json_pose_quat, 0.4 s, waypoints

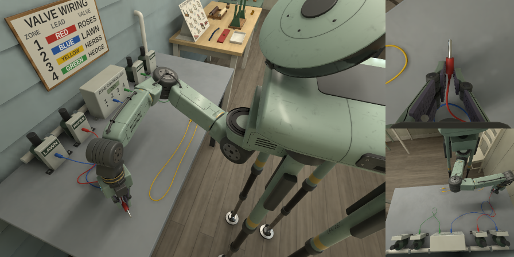R 554 275 57, -2 9 -100, 54 84 7, 13. Base. Camera 257 482 726, 20 -66 -72, -95 -32 3
{"arm": {"position": [0.554, 0.275, 0.057], "rotation": [0.021, -0.283, -0.958, -0.043], "gripper": 0.013}, "base": [0.000, 0.000, 0.000]}

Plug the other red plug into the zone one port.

{"arm": {"position": [0.576, 0.195, 0.086], "rotation": [-0.088, -0.476, -0.863, -0.144], "gripper": 0.007}}
